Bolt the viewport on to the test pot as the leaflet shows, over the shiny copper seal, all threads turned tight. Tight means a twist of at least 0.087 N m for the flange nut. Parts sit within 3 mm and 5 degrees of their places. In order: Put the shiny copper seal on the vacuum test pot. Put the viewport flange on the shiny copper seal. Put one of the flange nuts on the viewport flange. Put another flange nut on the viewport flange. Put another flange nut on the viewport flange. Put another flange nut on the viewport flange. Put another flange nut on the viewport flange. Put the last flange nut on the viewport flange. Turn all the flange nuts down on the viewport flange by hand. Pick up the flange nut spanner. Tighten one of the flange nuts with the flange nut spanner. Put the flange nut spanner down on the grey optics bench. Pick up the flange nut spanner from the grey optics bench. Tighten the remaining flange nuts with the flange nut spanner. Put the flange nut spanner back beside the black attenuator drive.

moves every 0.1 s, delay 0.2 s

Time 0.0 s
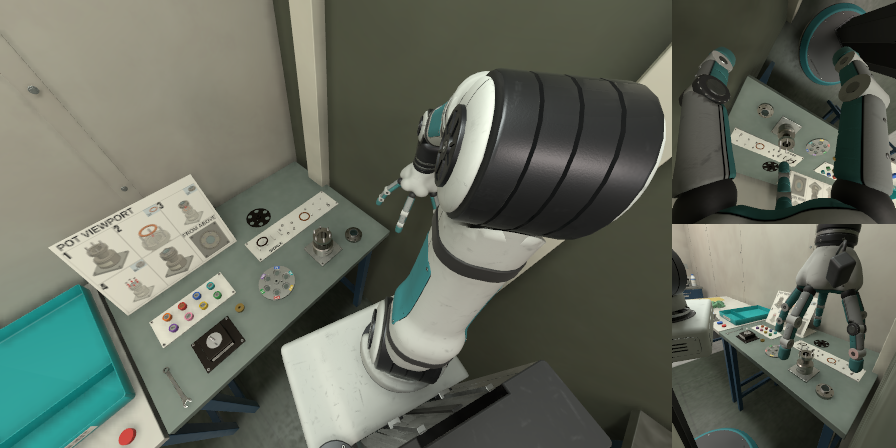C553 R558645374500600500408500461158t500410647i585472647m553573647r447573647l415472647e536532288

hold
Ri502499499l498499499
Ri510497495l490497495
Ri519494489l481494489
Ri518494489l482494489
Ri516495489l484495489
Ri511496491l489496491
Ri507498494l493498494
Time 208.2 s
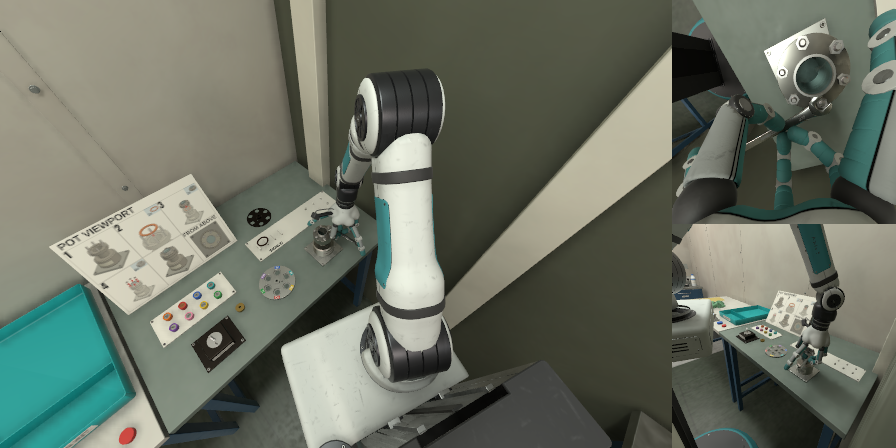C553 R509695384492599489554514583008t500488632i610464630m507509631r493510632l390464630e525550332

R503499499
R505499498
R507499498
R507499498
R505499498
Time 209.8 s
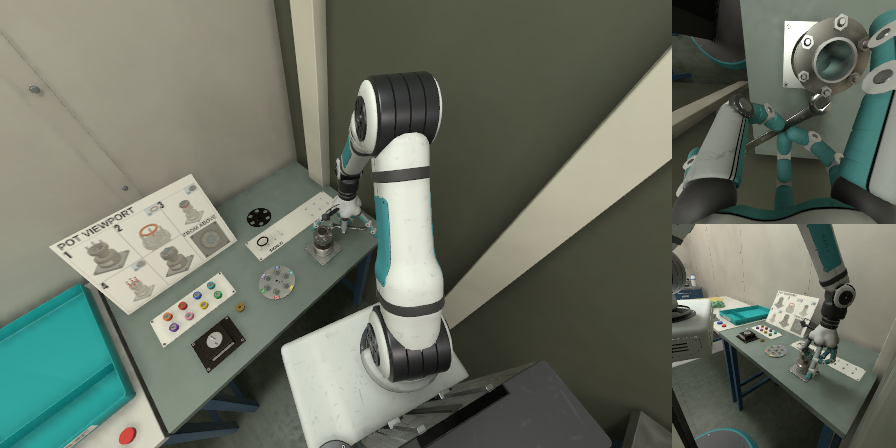C553 R513693392499599488506512599008t500488632i610464630m507509631r493510631l390464630e525552335

R487499518500457500500
R484499516500457500500
R481499513501457500500
R480499509501457500500
R480499505500458500500
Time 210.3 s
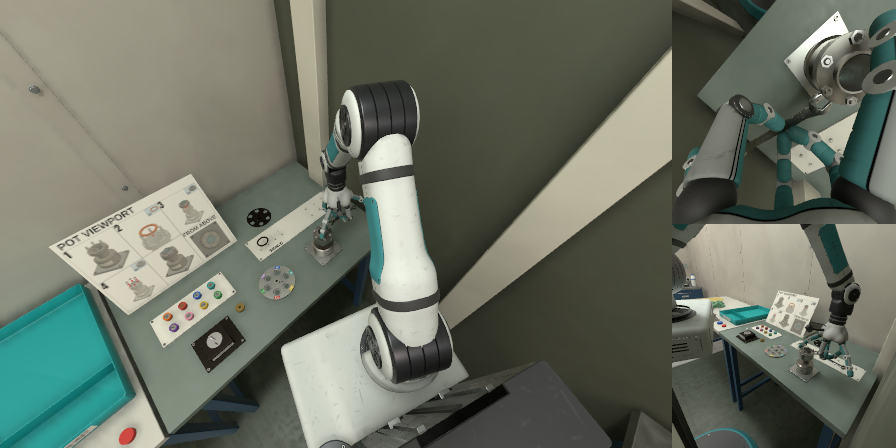C553 R507693403509599492430512571008t500488632i610464630m507509631r493510631l390464630e519557339

R480500503500462500500
R487502501500474500500
R494503499500487501500
R499502499
hold
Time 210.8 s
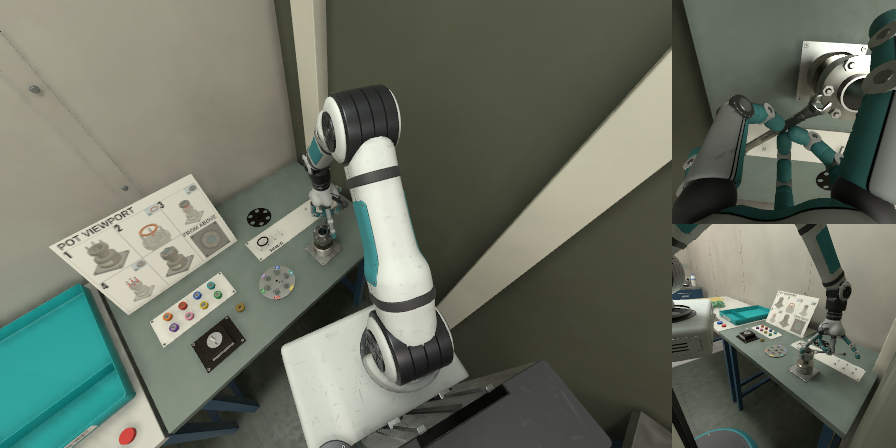C553 R497694406512599500401512508008t500488632i610464630m507509631r493510631l390464630e514559339

R501499499501500500500
hold
R501499500500500500500
hold
hold
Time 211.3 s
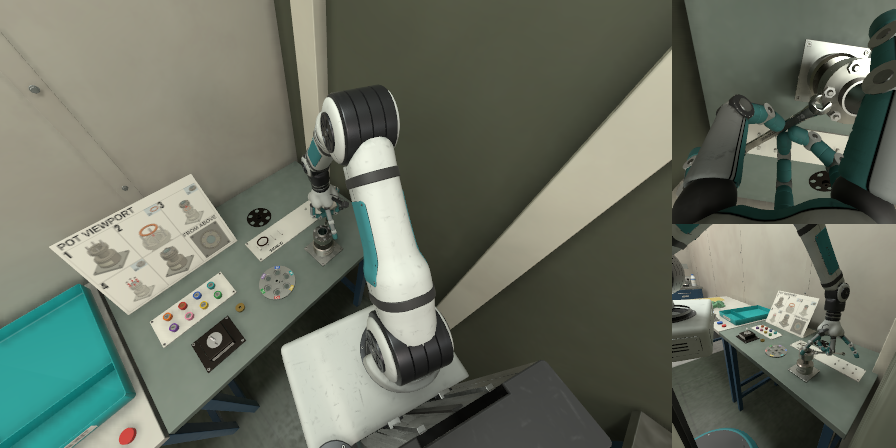C553 R496694406512599501401512504008t500488632i610464630m507509631r493510631l390464630e513559339

R501500498500500497500
R501501498499500495500
R501501497499500496500
R502501497500500498500
R503499496
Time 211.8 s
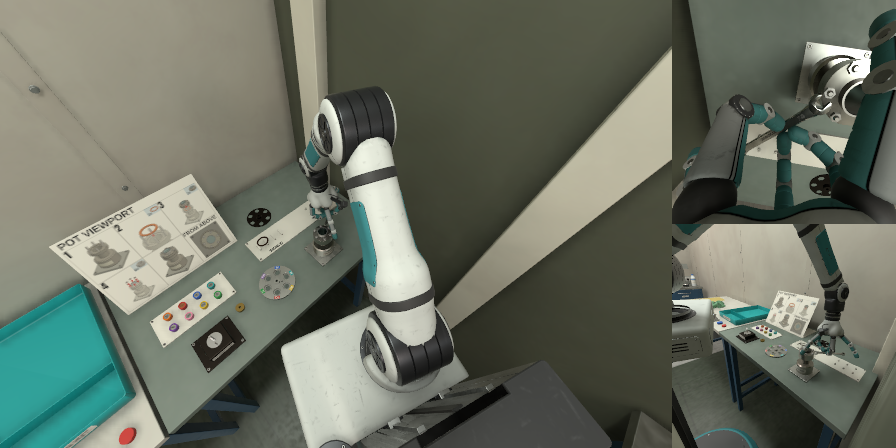C553 R496695406515599500401515504008t500488632i610464630m507509631r493510631l390464630e512560340

R503499494500501500500
R504499493500503501500
R505499494500506502500
R507499497501512505500
R509499498501517507500
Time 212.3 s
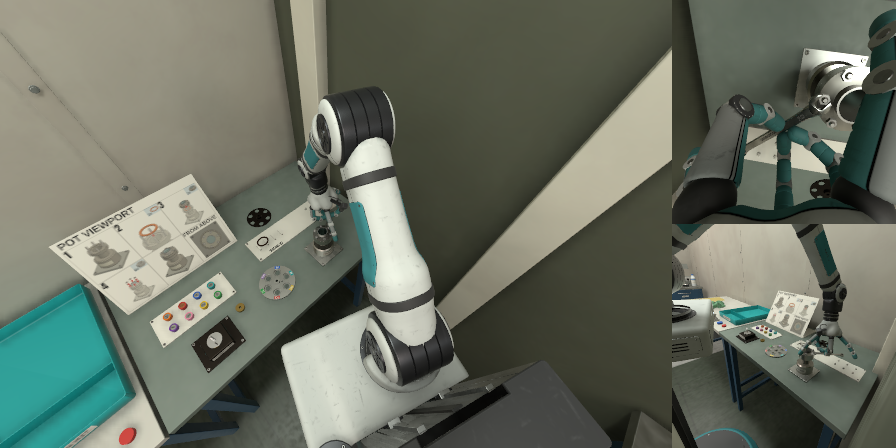C553 R498695404516599499402516507008t500488632i610464630m507509631r493510632l390464630e513558339

R510499498502518507500
R510499498502518507500
R510498497503518508500
R509499497503518507500
R508499496503516506500
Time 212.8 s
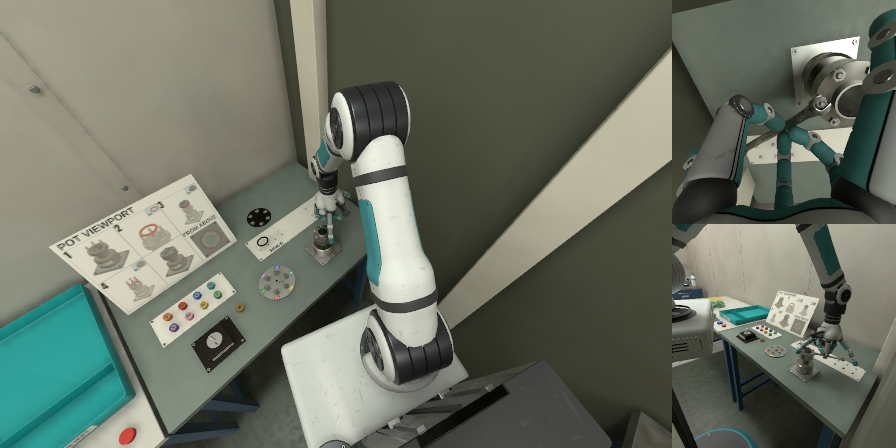C553 R501695403505600499406505535008t500488632i610464630m507510632r493510632l390464630e517556338

R507499497503513505500
R505499498502508503500
R502499499
hold
hold
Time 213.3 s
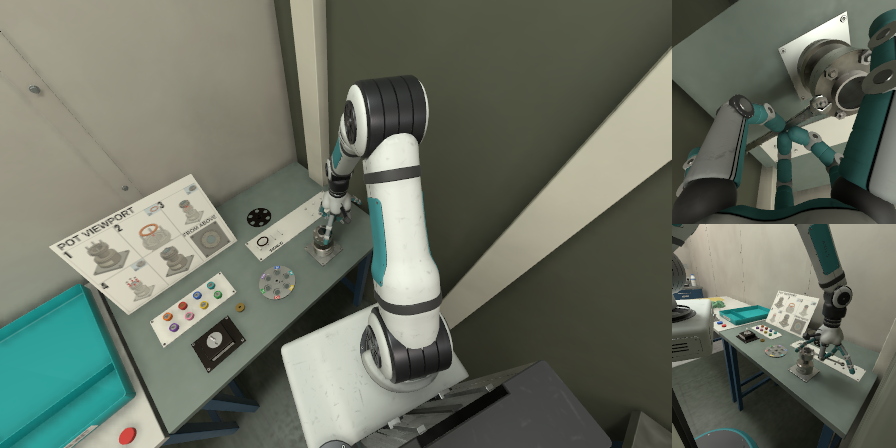C553 R504695402495600504419494559008t500488632i610464630m507510632r493510632l390464630e522554336

R504499497500507500500
R507499495500515500500
R508499493500521500500
R509499491500524500500
R508499491500522500500
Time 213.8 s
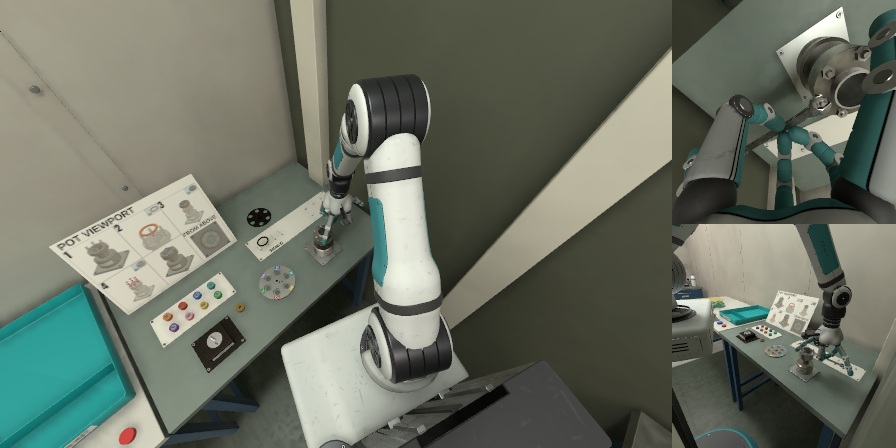C553 R506695401496600504426494567008t500488632i610464630m507510632r493510632l390464630e522553335

R506499493500518500500
R504500495500510500500
R502500497500503500500
hold
R501499499
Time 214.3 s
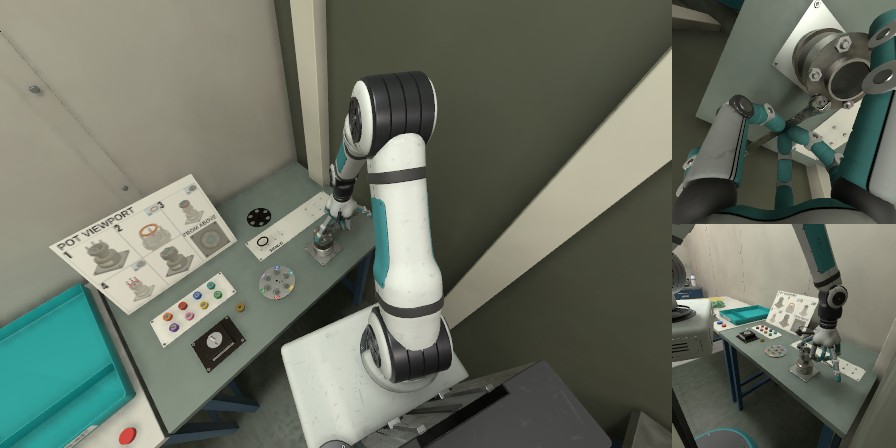C553 R509695398498600506454494588009t500488632i610464630m507510632r493511632l390464630e523551334

R502499498500501500500
R503499497500505500500
R503499495500509500500
R503499496500507500500
hold
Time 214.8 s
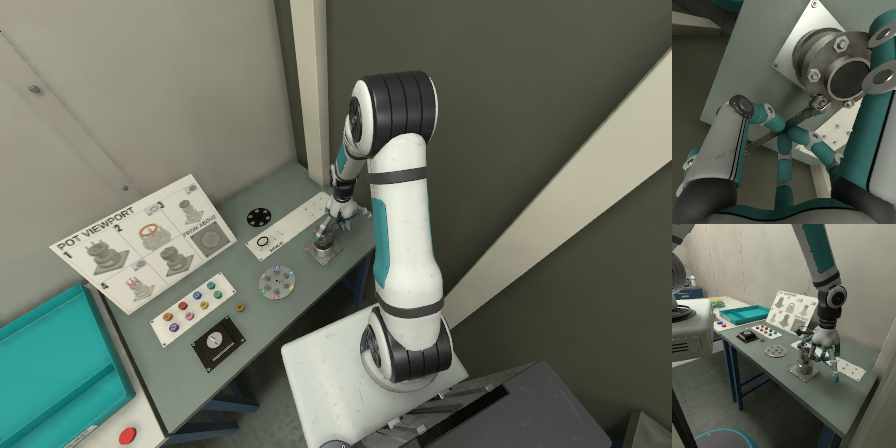C553 R509695397498600506459494591009t500488632i610464630m508510632r494511632l390464630e523551333

hold
R499500502500493500500
R498500504500487500500
R499499503500490500500
hold
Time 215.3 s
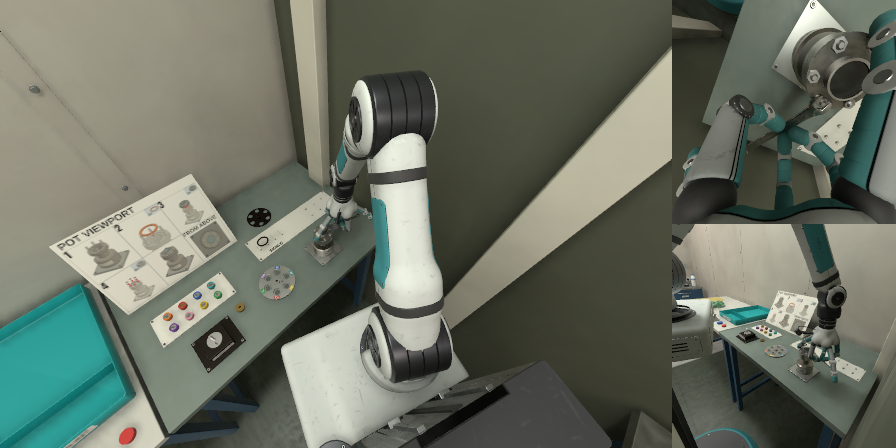C553 R509695397498600505457494590008t500488632i610464630m507510632r493510632l390464630e523551333

R502499502
R504499503
R505499505
R506499506
hold
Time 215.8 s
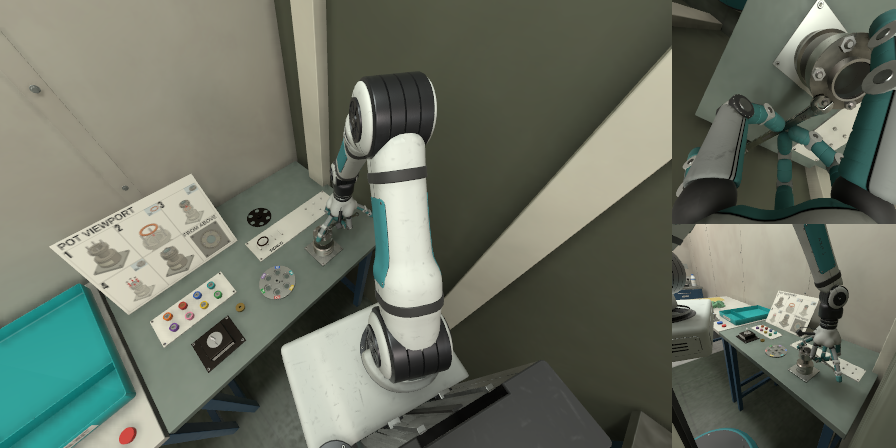C553 R509695398498600505451495587009t500488632i610464630m508510632r494510632l390464630e523552334

R503498502
hold
hold
R500499500
R499499500
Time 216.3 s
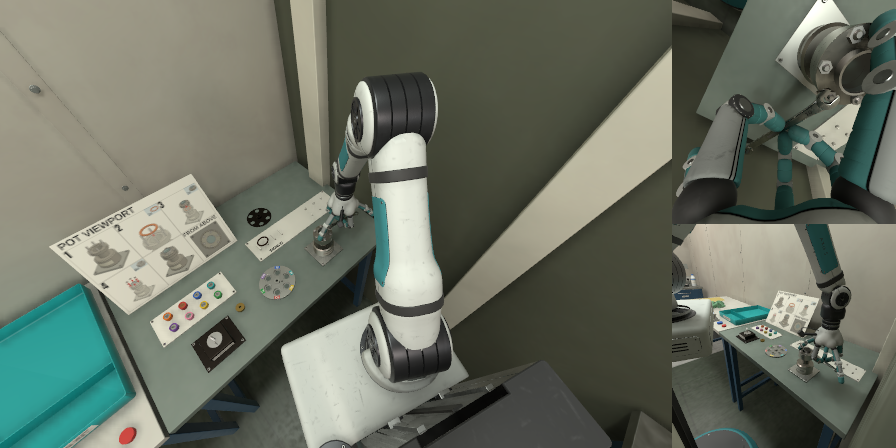C553 R510695400498600505451495587009t500488632i610464630m508510632r494511632l390464630e524552335

R498499498501500501500
R496499497
R496498497501500500500
R497498497
R498499498
hold
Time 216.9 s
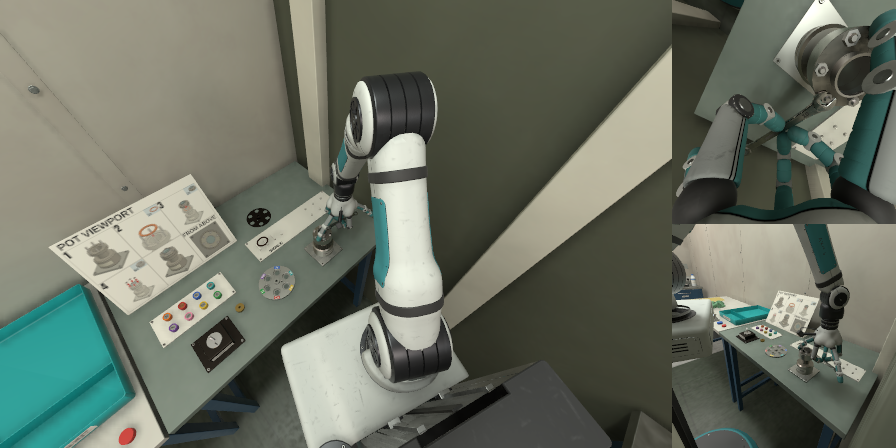C553 R509695399497600506451494587008t500488632i610464630m507510632r493510632l390464630e523552334

hold
hold
R500499500500498501500
R500499502500496502500
R501499502
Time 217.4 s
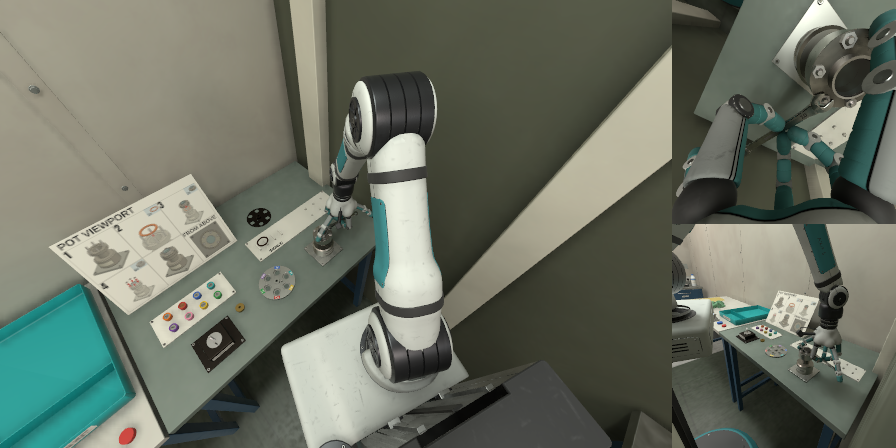C553 R509695399498600506451493587009t500488632i610464630m507510632r492510632l390464630e523551334

hold
R503498502500500500500
R504498503
R505499505
R506499506
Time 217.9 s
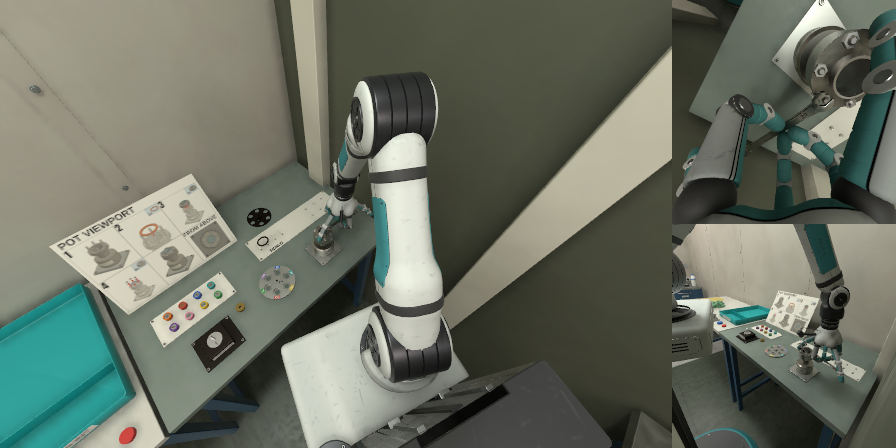C553 R509695399496600506448493585008t500488632i610464630m508510632r494510632l390464630e524552335

hold
hold
hold
hold
R500498500
R499498498500500500500
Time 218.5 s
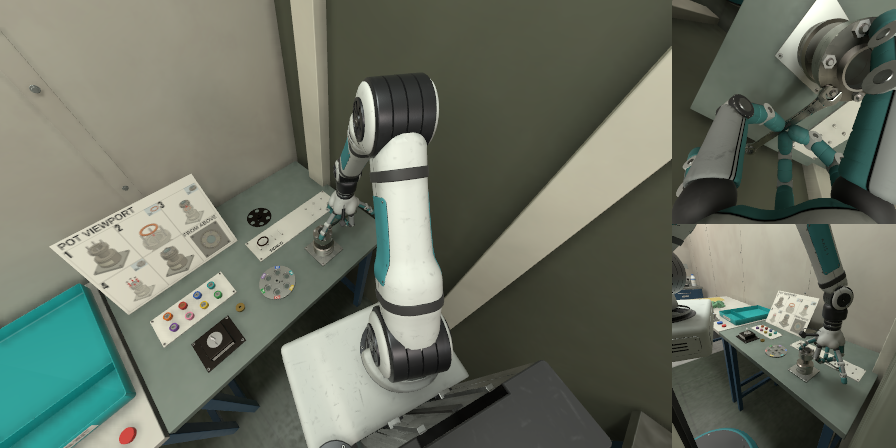C553 R510695401496600505448493585008t500488632i610464630m508509632r494511632l390464630e524552335

R498499496
R497499495
R497499495
hold
hold
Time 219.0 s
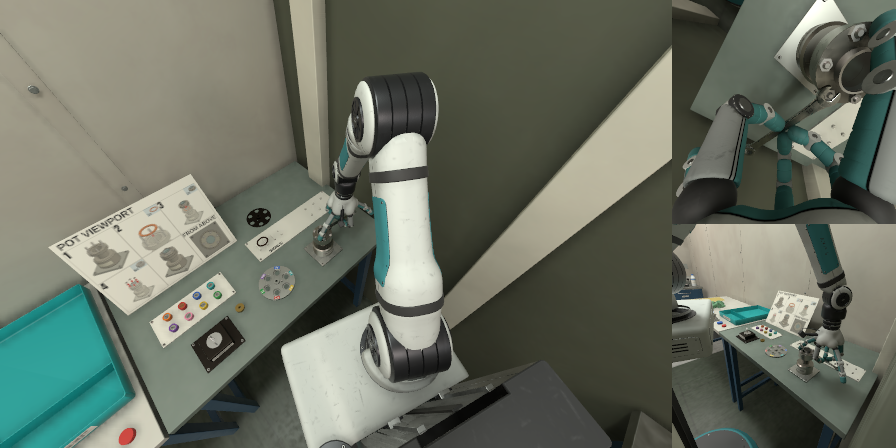C553 R509695400496600505448493585009t500488632i610464630m507510632r493510632l390464630e524552334

hold
R504499497499508500500
R507499496499514501500
R506499498500510501500
hold
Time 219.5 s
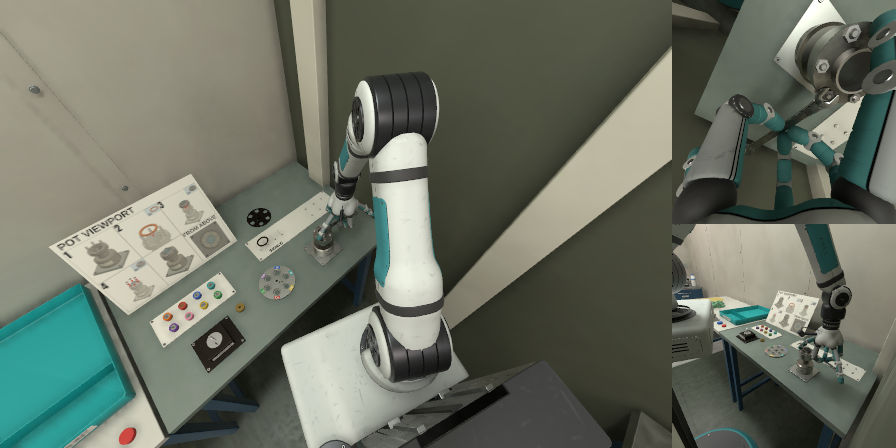C553 R510695399496600505455494589008t500488632i610464630m507509632r493510632l390464630e524552334

R503499501m499499499
R504499502
R505499503i502500499
R506499504i502500499
R505500503
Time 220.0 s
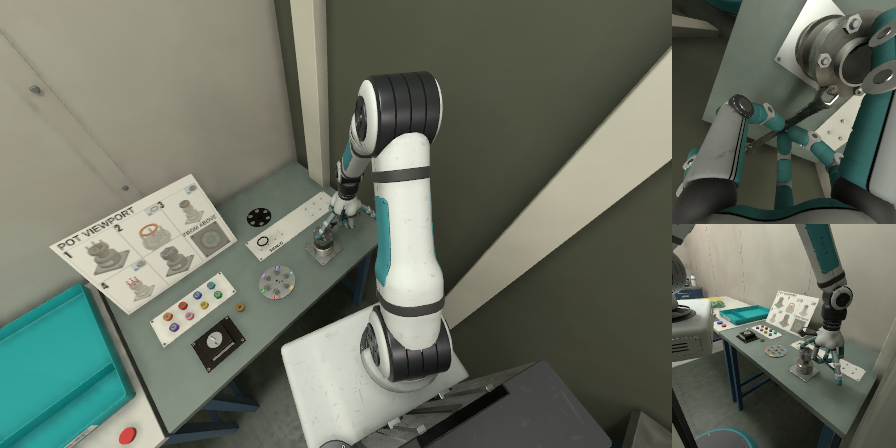C553 R512695400496600505460494591008t500488632i612463629m507509631r493510632l390464630e525552335

R502500501
Ri498501502
Ri498501502
R501499499
R501496499
R501491500
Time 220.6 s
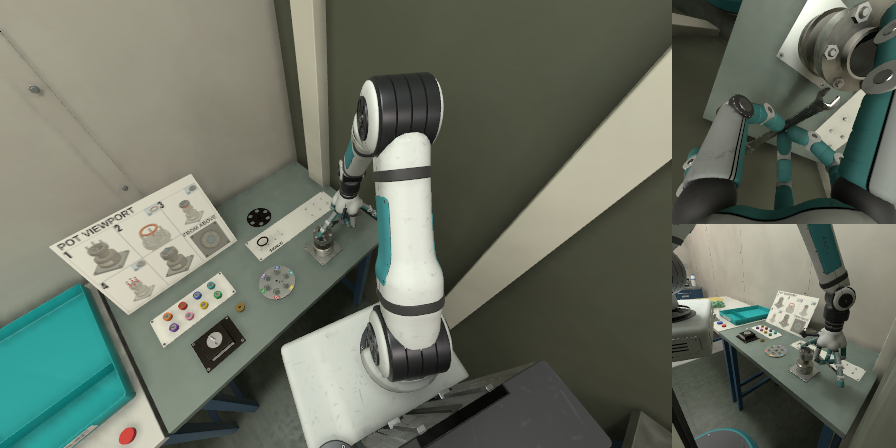C553 R513695401496600505460494591008t500488632i615462626m507509631r493510631l390464630e526552335

R501482499
R501475499500501499500
R503475501500506499500
R507484504499513500500
R513507509499524500500
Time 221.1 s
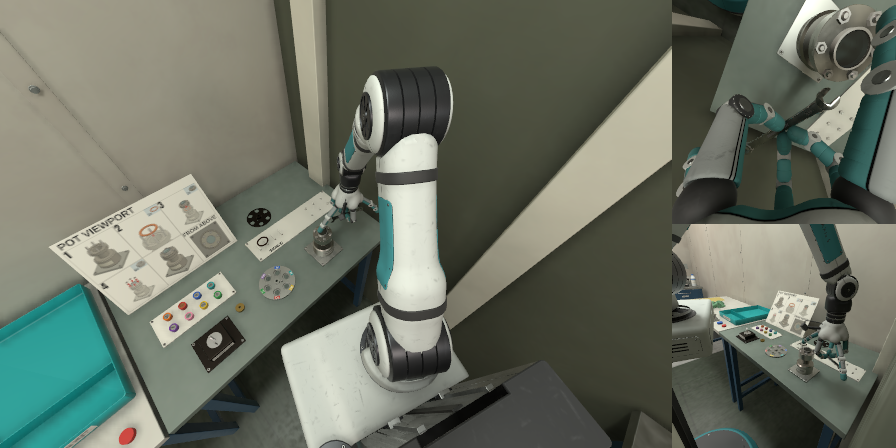C553 R513686401497600506462494592008t500488632i614463628m507509631r493510631l390464630e526549331

R518528513498533499500
R520540514498538499500
R521543514498539499500
R521544513498539500500
R520543512499536500500
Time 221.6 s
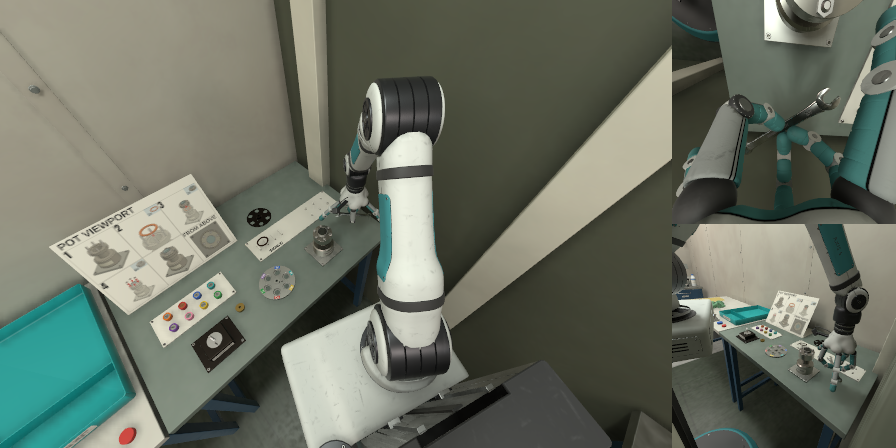C553 R521697407500600503516497599008t500488632i614463628m507509631r493510631l390464630e528555338

R515542509499527500500
R509538505500517500500
R504528502501508500500
R502516500
hold
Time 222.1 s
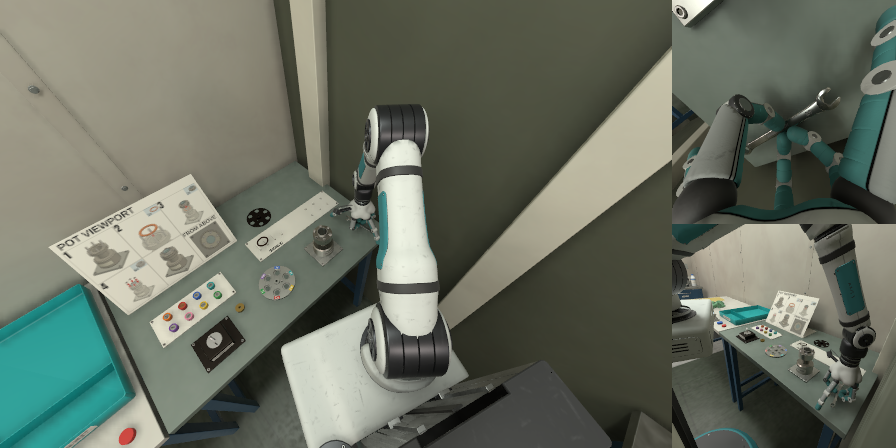C553 R529720412501600500562500578008t500488632i614463628m507509631r493510631l390464630e531572353

R500501499500500500500
R500499499i499500501
hold
hold
R500499499t500501500m500499500r500499500l499500500
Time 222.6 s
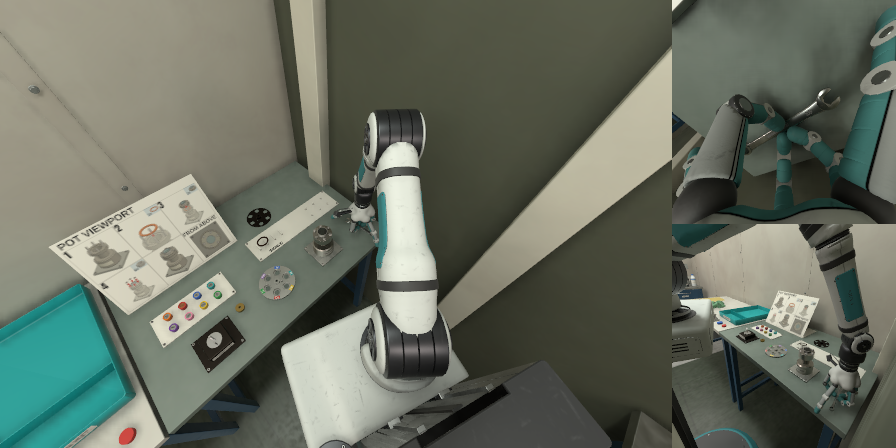C553 R529723412501600500563500578008t500488632i613463628m507509631r493510631l390464630e531576355

Rt500499500i501500499m500501500r500501500l500499500
Rl501500501
Rt500498500m501501500r499501500
Rt500497500m502503500r498503500l499500500
Rt500494500i500500501m504505500r496505500
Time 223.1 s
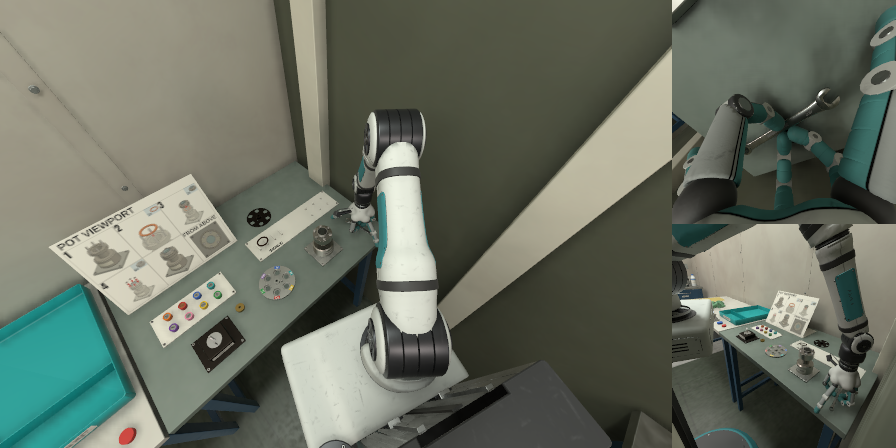C553 R529723412501600500563500578010t500487632i614463628m508510632r493511632l390464630e531576355

Rt500492501m505508501r495507501l498500499
Rt500493500i499500501
Rt500496500r497504501
hold
hold
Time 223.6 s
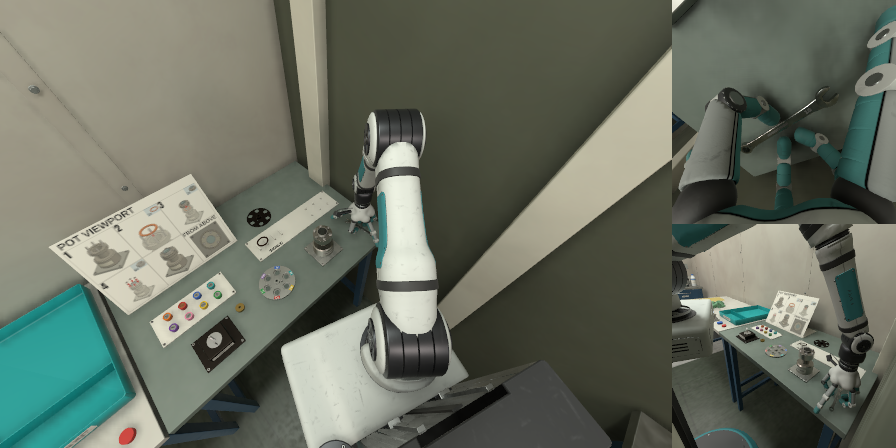C553 R529723412501600500563500578027t500478633i613463629m513517632r488517632l387464629e531576355

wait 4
R500498499
R500496499
R501493499
R501489499
R500486499
R500486499
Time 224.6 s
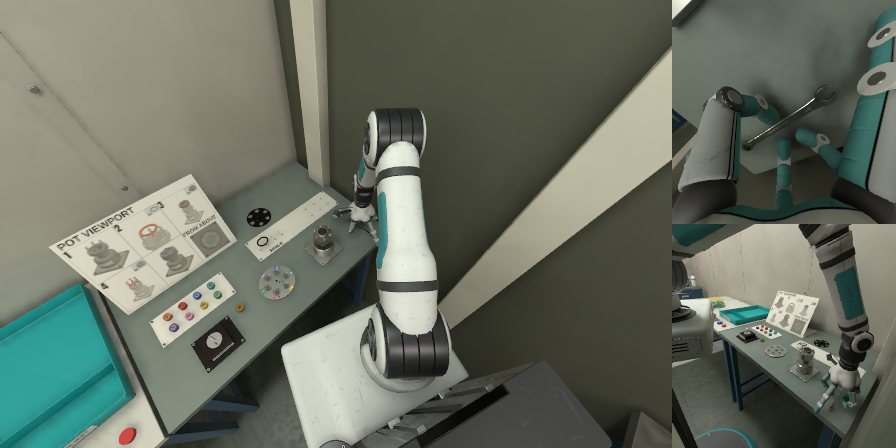C553 R529722412501600500563500578030t500477632i613463629m513518633r487519633l387464629e531575355

R500488499
R500492499
hold
hold
hold
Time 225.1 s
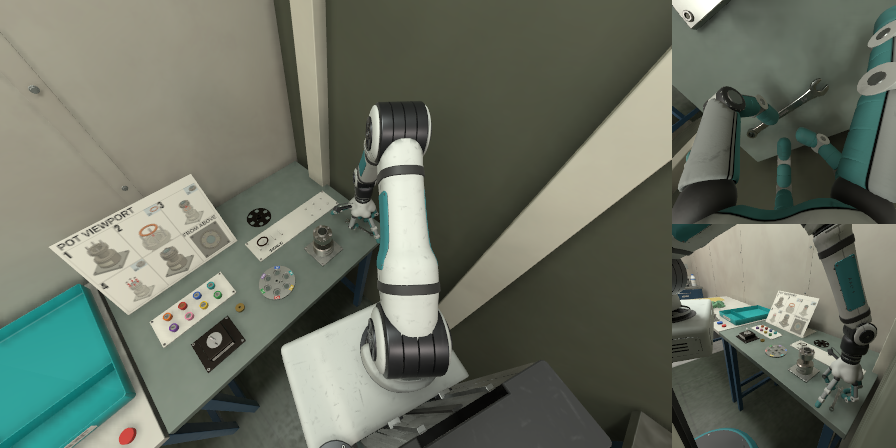C553 R529716412501600500563499578030t500477632i613463629m513518633r487519633l387464629e531570352

R500502500501499499500t500504500m498497500r502497500
R499505501503499499500t500502499i499500501m499499499r501498499
R497509502504499498500t500504498i496501504m498497498r502496498l504501503
R496512503505498497500t500502500i500500501m499498500r501498500l500499500
R497513502505498497500t500502499i499500501m499498499r501498499l501500500
